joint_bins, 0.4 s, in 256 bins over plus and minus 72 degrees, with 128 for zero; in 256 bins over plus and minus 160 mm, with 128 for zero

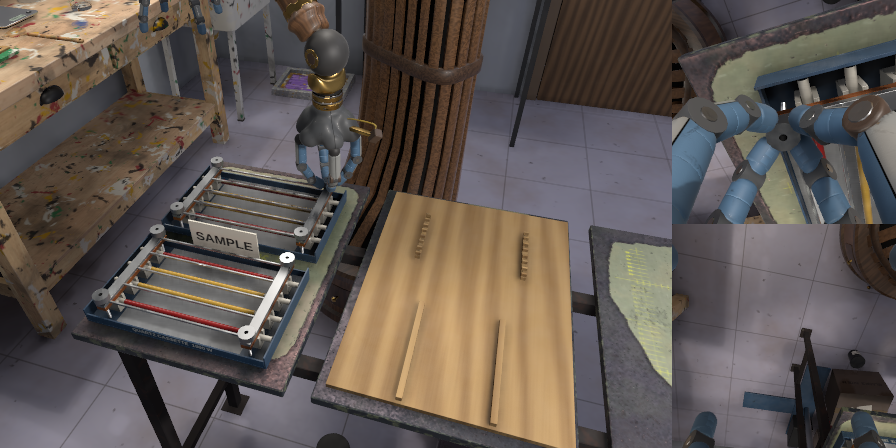R joints 84 65 -101 133 64 -100 -41, 462 -353 237, 0 0 -100, 0 100 0, 195, tips 0 -110 179, 109 0 179, 0 109 179, -109 0 179. L joints -33 92 140 118 -62 -46 147, 481 303 67, 0 0 -100, 45 89 0, 19, tips 0 19 178, 20 -1 178, -1 -20 178, -19 1 179. Torso joints 490. Camera 1049 1027 730, -48 -59 -65, -77 63 -1

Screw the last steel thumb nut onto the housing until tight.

128 128 128 128 128 128 128 255 128 128 128 128 128 128 128 128 128 128 128 128 116 116 117 128 130 112 67 6 128 128 128 128 128 128 129 128 128 128 127 127 128
